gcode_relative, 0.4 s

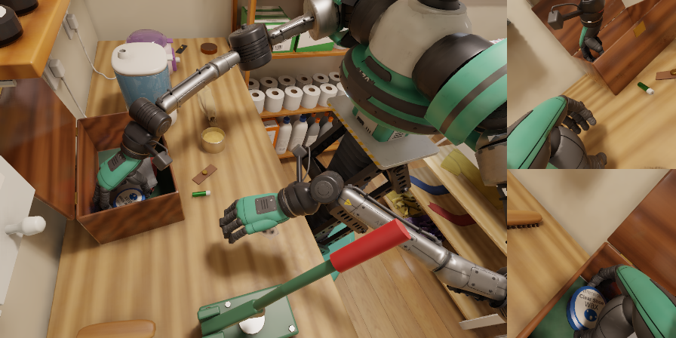R 667 15 72, -2 7 -100, 97 24 0, 60, tips 15 8 124, 24 84 125, 6 82 125, -10 43 56, -22 42 51. L 430 154 85, 16 -8 -98, -96 20 -18, 44, tips 15 -17 124, 21 -76 125, 4 -76 125, -13 -77 122, -28 -78 109. Base. Camera 543 395 614, -28 -57 -78, -94 33 10

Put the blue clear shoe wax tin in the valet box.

T1 G91 G1 X0.7 Y0.0 Z-25.6 A0.0 B0.0 C0.0 S45.2
T2 G91 G1 X0.0 Y0.0 Z0.0 A0.0 B0.0 C0.0 S43.9
